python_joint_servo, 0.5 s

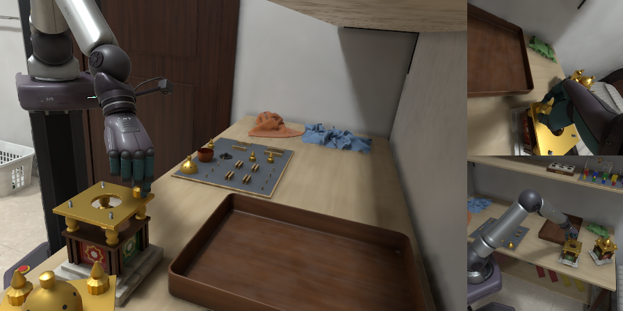R joints 4 49 13 82 -42 16 39, 706 59 174, 1 0 -100, 100 0 1, 9, tips 14 31 124, 17 65 126, 7 45 70, -10 42 62, -21 41 55. Torso joints 734. Camera 1263 -113 472, -77 52 -37, 53 84 8
arm.servo_j([0.062, 0.849, 0.223, 1.423, -0.727, 0.285, 0.675])
arm.gripper.move(0.009)
arm.move_thumb(0.014, 0.031, 0.124)
arm.move_index(0.017, 0.065, 0.126)
arm.move_middle(0.007, 0.045, 0.070)
arm.move_ring(-0.010, 0.042, 0.062)
arm.move_little(-0.021, 0.041, 0.055)
torso.move(0.734)

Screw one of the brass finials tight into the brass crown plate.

arm.servo_j([0.061, 0.849, 0.222, 1.423, -0.727, 0.287, 0.676])
arm.gripper.move(0.015)
arm.move_thumb(0.008, 0.026, 0.124)
arm.move_index(0.022, 0.067, 0.126)
arm.move_middle(0.007, 0.045, 0.069)
